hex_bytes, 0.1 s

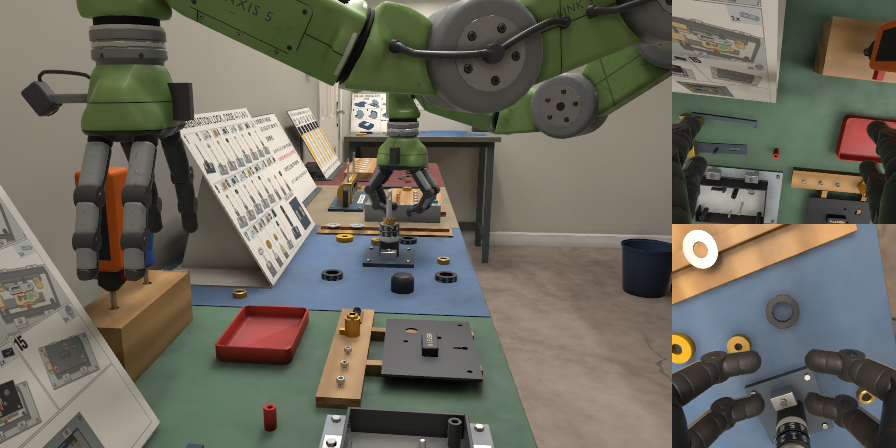R 126 239 1100, 1 100 1, 90 0 -43, 30, tips 19 -23 130, 18 23 131, -18 23 131, -18 -23 131. L -170 129 497, 0 100 0, 4 0 100, 126, tips 18 74 147, 18 -74 147, -18 -74 147, -18 74 147. Base. Camera 306, 0 23 97, 100 1 0

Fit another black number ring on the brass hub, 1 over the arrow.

8897F78848037F58E1C3C800800800800800800800800800800800800800800800800800800000800800800800800800800800800800800800800800800
